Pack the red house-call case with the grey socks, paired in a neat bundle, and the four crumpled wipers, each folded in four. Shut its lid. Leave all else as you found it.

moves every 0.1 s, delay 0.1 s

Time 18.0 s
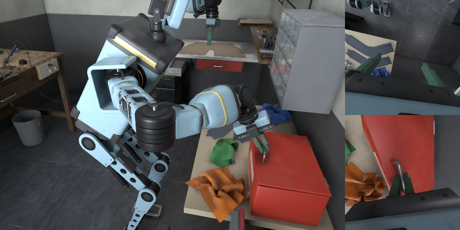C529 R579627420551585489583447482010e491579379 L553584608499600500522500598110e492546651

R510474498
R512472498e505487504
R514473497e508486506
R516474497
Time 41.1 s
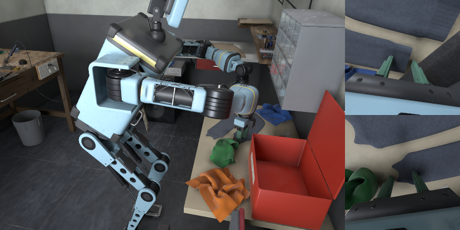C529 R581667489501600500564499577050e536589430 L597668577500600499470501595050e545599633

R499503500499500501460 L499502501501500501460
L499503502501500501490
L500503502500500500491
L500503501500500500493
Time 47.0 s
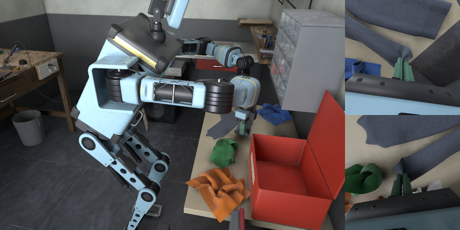C529 R580656489500600500563500577004e536582429 L597657577500600500471500596004e545594634

hold
hold
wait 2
R497498500 L497498501
R493495501 L494495502
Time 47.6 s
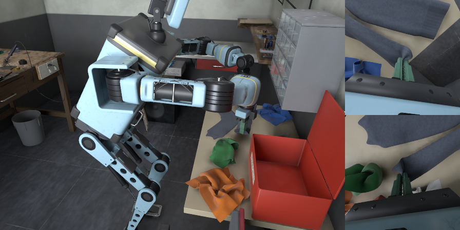C529 R580656489500600500563500577004e536582429 L597657577500600500471500596004e545594634

R490492502 L490493502
R487492503 L487492502
R485496504 L485496503
R485501504 L485501503
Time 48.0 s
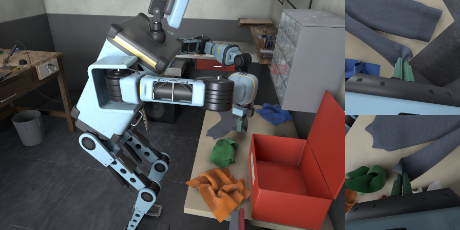C529 R576653490500600500563500577004e535580427 L592654578500600500470500596004e542593638

R485504503 L484505503
R484505503 L484506503
R484506505 L484506502
R485507506 L485506501
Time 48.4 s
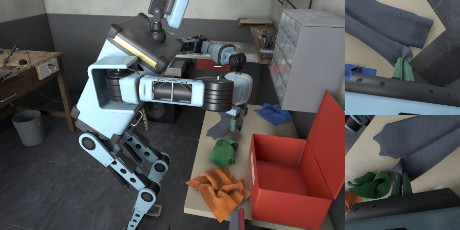C529 R569655492500600500563500577004e535580426 L585656579500600500471500596004e538593641

R485507507 L485507500
R486507507 L484507499
R486507507 L484507499
R486507507 L485506499
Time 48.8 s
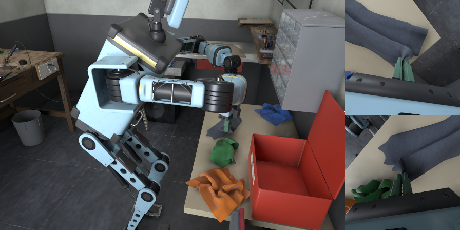C529 R563658495500600500563500577004e535582427 L578659579500600500470500596004e535594643

R486507508 L484506499
R486506508 L484507499
R489505506 L488506499
R493503504e501499503 L492503499
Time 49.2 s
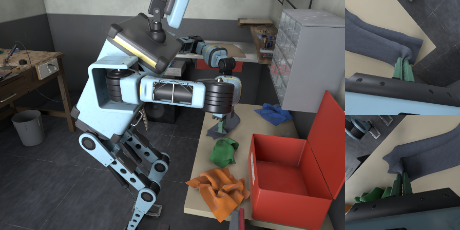C529 R557661498500600500563500577004e536583428 L572661579500600500470500596004e533595645

R496502502e501497503 L496501499
Le501496500
R500500500
hold
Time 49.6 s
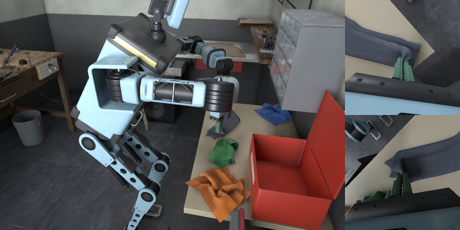C529 R555661499500600500563500577004e536582429 L570662578500600500470500596004e533594645

hold
R499502501 L498503500
R497504501 L496505500
R495507502 L494507500
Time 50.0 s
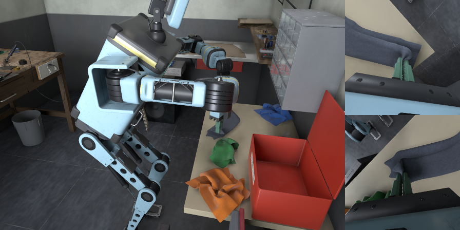C529 R555662499500600500563500577004e536583429 L570663578500600500470500596004e533594645

R494508503 L493507500
R495507503 L494507500
R497505502 L496505500
hold
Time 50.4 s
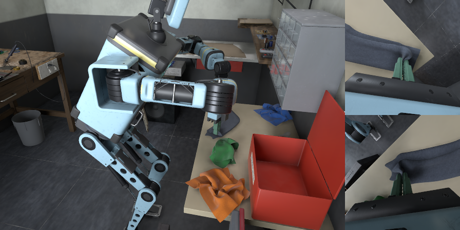C529 R553665500500600500563500577004e536584430 L567666578500600500470500596004e532595645

R499501500
hold
hold
R497499497499500500540 L499500504500500500540
R495499494499500500540 L497499508500500500540
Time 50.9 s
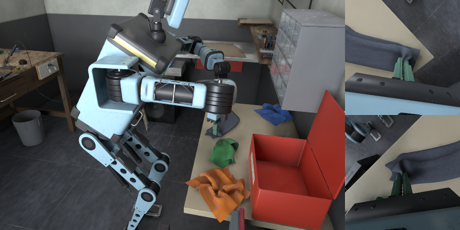C529 R553665500500600500563500577004e536584430 L567666579500600500470500596006e531595646

R494499492500500500540 L497499509500500500537
R495498493501500500530 L497498508
R497493495 L498493505
R498488498 L499487503
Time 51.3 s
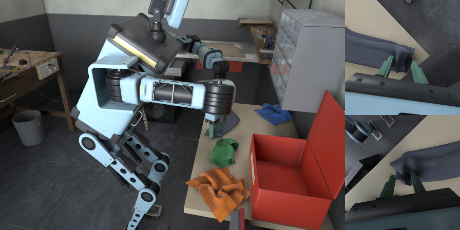C529 R550664497500600500563500577050e535583426 L566665582500600500470500596050e528593648

R499482499 L499480502
R499478499 L499476502
R499480498 L500479501
R499486499 L500486501
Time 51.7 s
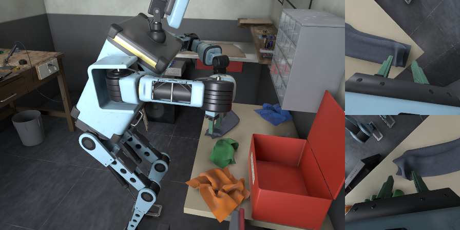C529 R550656497501600500563500577050e534579425 L566656583500600500470500596050e526591649

R500493500 L500493501
hold
hold
hold
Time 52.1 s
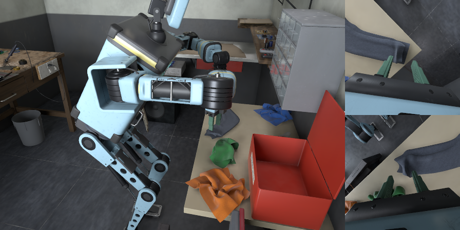C529 R550654497500600500563500577050e534578424 L566653583500600500470500596050e526590650

R500500499
R500500498 B500501500
R499500496 B500503500
R499500495 B500506500
R499500494 B500507500
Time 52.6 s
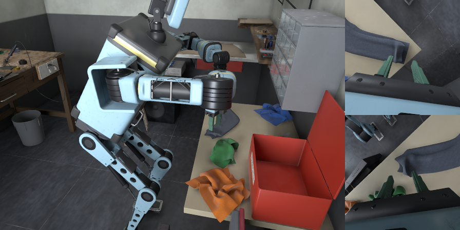C529 R550654496500600500563500577050e534578424 L566653584500600500470500596050e527590651

R498501493499500500500 B500508500
R498501490 B500510500
R498500489 B500511500
R497500489 B500513500
